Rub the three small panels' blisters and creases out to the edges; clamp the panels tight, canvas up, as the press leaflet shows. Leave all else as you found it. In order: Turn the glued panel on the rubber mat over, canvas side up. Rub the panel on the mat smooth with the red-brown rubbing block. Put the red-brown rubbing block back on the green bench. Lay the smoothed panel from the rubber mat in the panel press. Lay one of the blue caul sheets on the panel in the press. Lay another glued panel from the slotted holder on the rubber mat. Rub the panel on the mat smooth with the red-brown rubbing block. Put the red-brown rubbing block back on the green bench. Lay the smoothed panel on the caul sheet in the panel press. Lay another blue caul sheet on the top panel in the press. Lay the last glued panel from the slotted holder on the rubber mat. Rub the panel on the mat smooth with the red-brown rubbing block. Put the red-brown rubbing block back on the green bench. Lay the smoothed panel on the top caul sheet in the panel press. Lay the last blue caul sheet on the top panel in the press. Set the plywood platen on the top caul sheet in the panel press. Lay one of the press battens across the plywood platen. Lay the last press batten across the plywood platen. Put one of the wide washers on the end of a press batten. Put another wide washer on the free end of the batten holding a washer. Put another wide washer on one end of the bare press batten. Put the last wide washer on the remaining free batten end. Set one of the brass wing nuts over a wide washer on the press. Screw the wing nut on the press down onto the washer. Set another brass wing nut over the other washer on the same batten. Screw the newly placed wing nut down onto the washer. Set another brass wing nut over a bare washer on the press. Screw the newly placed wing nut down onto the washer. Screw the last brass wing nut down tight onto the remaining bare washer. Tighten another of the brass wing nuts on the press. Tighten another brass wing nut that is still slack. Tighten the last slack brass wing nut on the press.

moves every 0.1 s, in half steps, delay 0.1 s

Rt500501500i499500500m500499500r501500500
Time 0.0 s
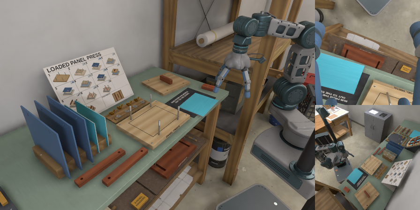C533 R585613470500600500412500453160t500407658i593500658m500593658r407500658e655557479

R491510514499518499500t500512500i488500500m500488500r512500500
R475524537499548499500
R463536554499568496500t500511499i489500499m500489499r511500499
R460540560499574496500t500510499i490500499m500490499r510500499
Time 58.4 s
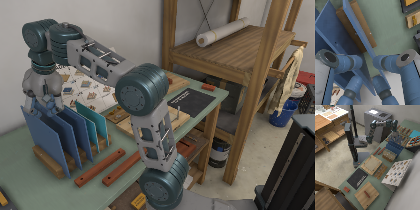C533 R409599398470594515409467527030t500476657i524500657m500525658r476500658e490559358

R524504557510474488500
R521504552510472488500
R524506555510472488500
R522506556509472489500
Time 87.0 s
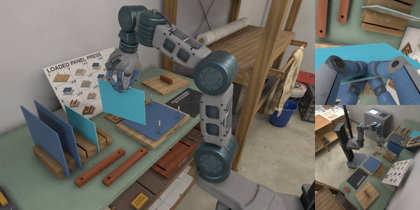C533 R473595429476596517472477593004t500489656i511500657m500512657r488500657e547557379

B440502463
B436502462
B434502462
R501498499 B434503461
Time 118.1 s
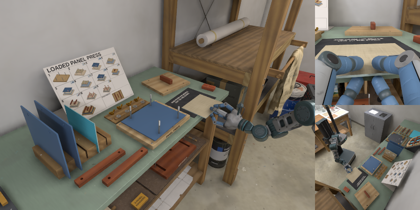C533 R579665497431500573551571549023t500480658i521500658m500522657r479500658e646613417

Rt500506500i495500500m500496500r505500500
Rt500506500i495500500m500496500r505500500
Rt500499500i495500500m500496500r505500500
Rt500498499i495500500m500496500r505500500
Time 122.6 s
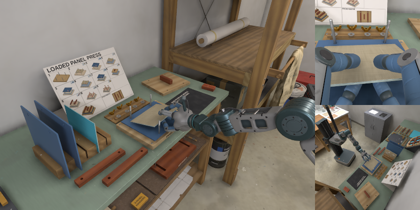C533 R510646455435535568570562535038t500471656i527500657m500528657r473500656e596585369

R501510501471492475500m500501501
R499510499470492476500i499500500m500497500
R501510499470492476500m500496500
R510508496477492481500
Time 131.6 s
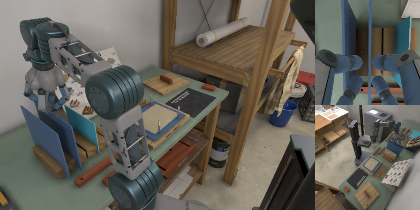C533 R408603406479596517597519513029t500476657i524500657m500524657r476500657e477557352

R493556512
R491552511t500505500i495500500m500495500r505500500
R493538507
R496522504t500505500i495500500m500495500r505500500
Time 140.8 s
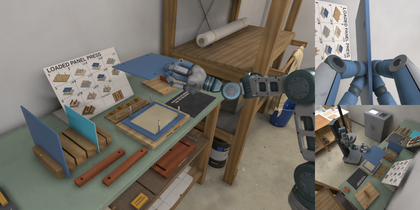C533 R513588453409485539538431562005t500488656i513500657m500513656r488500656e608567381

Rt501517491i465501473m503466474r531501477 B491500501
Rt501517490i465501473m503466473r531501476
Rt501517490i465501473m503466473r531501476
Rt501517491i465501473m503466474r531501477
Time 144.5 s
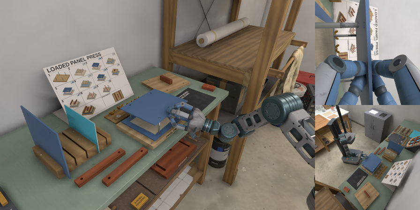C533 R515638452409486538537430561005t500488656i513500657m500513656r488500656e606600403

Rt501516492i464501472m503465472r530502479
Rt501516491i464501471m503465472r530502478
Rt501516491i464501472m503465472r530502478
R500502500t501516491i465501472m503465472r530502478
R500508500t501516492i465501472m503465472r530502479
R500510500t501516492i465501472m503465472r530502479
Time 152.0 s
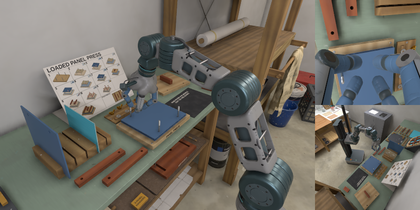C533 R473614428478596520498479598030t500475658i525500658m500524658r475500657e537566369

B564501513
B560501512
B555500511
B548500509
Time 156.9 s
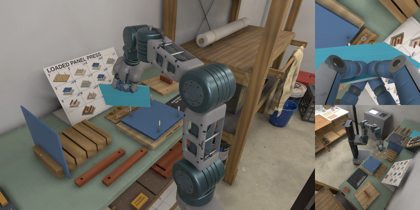C533 R470601447470583547433447551004t500489656i512500656m500512657r488500656e531556357

R564532591541466506500
R562536587539470507500
R562536587539474510500
R561536588538476511500
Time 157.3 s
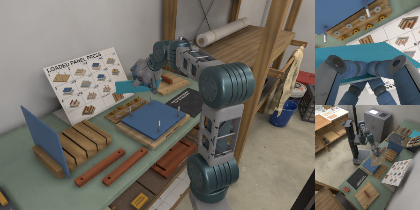C533 R483607467455566560426435516004t500489656i511500656m500512657r488500656e541557363

R564536591541478514500
R568538596542480516500
R569540597542484518500
R568542598542486521500
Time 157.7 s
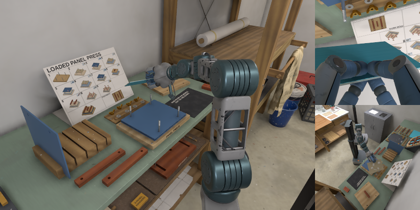C533 R496614487440543568432428485004t500489656i511500656m500512657r488500656e551562382

R563548594542488521500
R558558585538492520500t500520488r532500476
R553564577533496518500
R549564570532498517500
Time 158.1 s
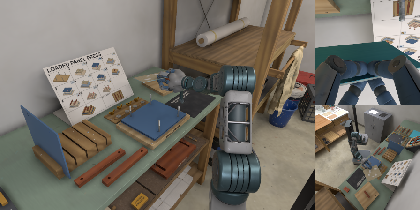C533 R508624506431516571443427461004t500489656i511500656m500512657r488500656e563582406

R537550551525498515500
R518526525
hold
hold
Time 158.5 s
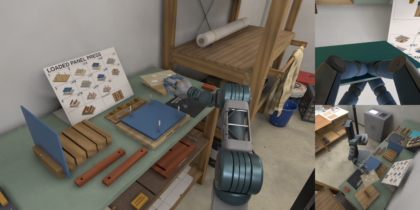C533 R514631515430501571450429450004t500489656i511500656m500512657r488500656e568597414

R499502499
hold
B496500502
B490500504
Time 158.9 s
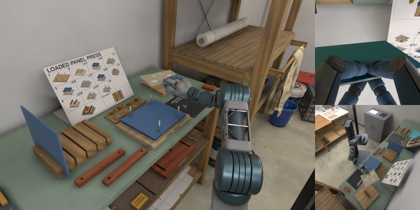C533 R514632514430500571450429451004t500489656i511500656m500512657r488500656e568597414

B482500508
B474500511
Rm500466474 B467500514
B461499516
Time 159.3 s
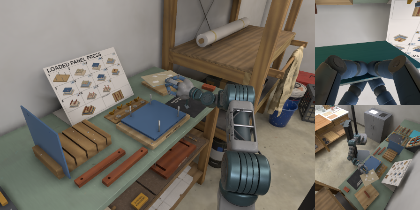C533 R517632513428500569451429449004t500489656i511500656m500512657r488500656e575597414

B455499518
B449499520
B444499521
R500498500 B440499525
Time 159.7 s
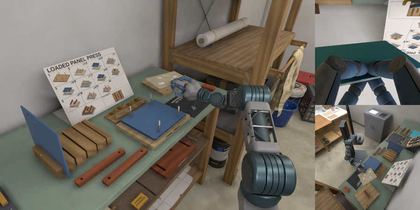C533 R525632509424501565454429447004t500489656i511500656m500512657r488500656e587597413

B436499526
B433498528
B431498529
B430498528
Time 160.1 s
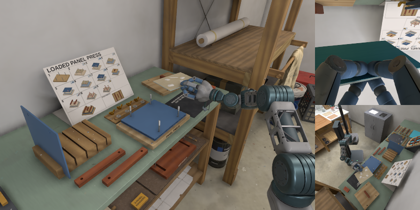C533 R539632504419500558459429443004t500489656i511500656m500512657r488500656e612597415

B430498527
B430498529
R499500499 B431498528
B433498527
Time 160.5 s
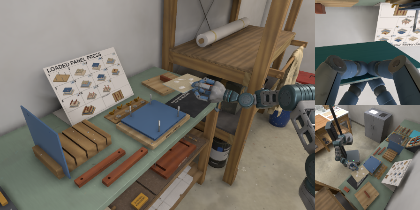C533 R553632500414500551464429439004t500489656i511500656m500512657r488500656e633597418

B436498526
B440498524
B444499522
B448499520
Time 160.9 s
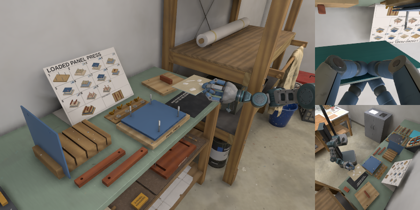C533 R566632498410500543469429437004t500489656i511500656m500512657r488500656e652597422

B454499519
R500500500 B460499517
B466499513
R501500501501500501500 B473499510
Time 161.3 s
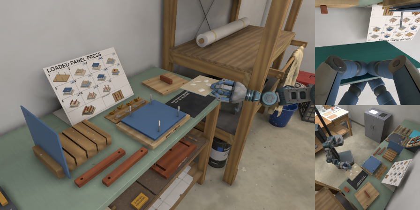C533 R574632497408500539472429435004t500489656i511500656m500512657r488500656e662597425

B481500506
B489500503
B495500503
hold
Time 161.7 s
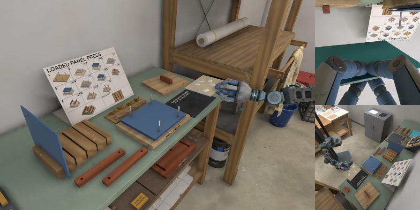C533 R580632498407500537474429434004t500489656i511500656m500512657r488500656e669597428

hold
hold
hold
hold
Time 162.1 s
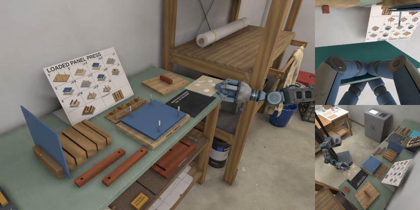C533 R579632498407500537474429434004t500489656i511500656m500512657r488500656e669597428

hold
hold
hold
R503520500
R504540502
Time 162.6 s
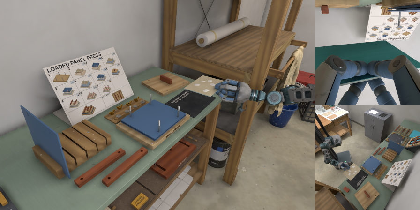C533 R579632498407500536474429434004t500489656i511500656m500512657r488500656e669597428

R506550503
R504550502
R506550500500502500500
R506550500
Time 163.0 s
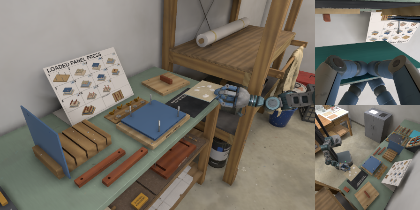C533 R580641498407500536474429434004t500489656i511500656m500512657r488500656e669604430

R506548500
R504546502t500519489m499466473r533500475
R503528500
R501510499
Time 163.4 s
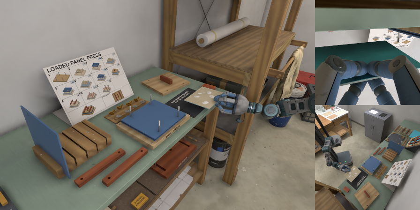C533 R581653498407500537474429435004t500488656i511500656m500512657r488500656e669613432

hold
hold
hold
R490520498
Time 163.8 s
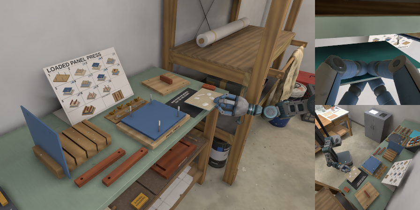C533 R581653498407500537474429434004t500488656i511500656m500512656r488500656e669613432

R483542497503500500500
R484550498
R494544500t500515492i475500484m499473481r526500483
R500532500500502500500t500505497i491500495m500490494r509500495
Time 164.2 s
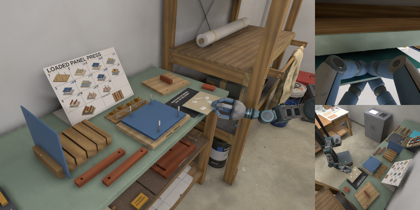C533 R579661498407500537474430434004t500488656i511500656m500512656r488500656e667622432

R501524499t500499500i501500500m500501500r499500500
R501512499t500497500i503500500m500503500r497500500
Rt500495500i505500500m500505500r495500500
R500502500t500489500i511500500m500511500r489500500
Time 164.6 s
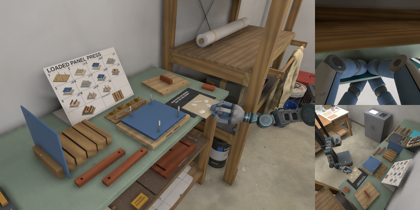C533 R579665498407500538473430434009t500486657i514500657m500514657r486500657e667625432

Rt500488500i512500500m500512500r488500500
Rt500493501i508500501m500509500r492500501
R500498500t500498501i503500501m500503501r498500501
Rm500499500
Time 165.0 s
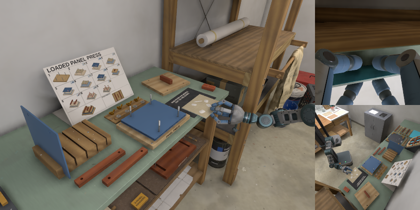C533 R579666498407500538473430434032t500475657i525500657m500526657r475500657e667625432

Rt500501500i499500500r501500500
hold
R511500495
R533498486
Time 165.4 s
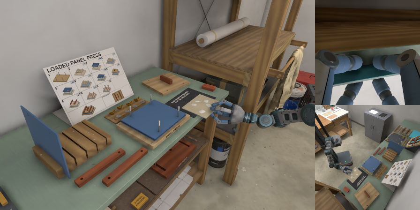C533 R579665498407500538473430434030t500476657i525500658m500525657r476500658e667625432

R546488482
R540470481
R525448485
R510426490499498499500
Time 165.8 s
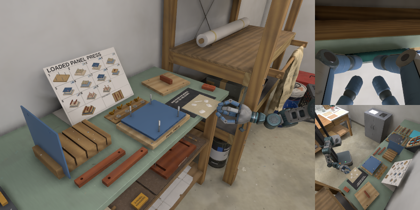C533 R588660494408500538473430434030t500476657i525500658m500525657r476500658e673615433

R495428486495498494500t500488500i512500500m500512500r488500500
R481448468486500488500t500476500i524500500m500524500r476500500
R466472447478500479500t500490500i510500500m500510500r490500500
R456486424471502472500t500487500i515500500m500515500r485500500
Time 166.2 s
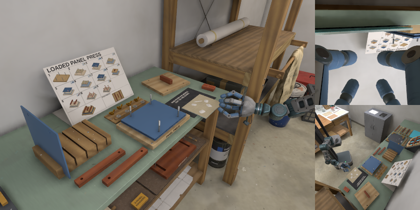C533 R585649488408511538467427441064t500458658i541500658m500541658r459500658e671595427

R446494408464504465500t500489500i512500500m500512500r488500500
R442496398460506461500
R440496395459508459500t500494500
R438496393459512456500
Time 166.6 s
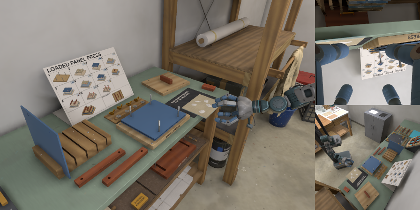C533 R575648470415540534448425459084t500448658i551500658m500551658r449500658e662577412

R438496396459514456500e444446391
R441496399463516458500e446466411
R445496406467516459500
R443496410469516461500
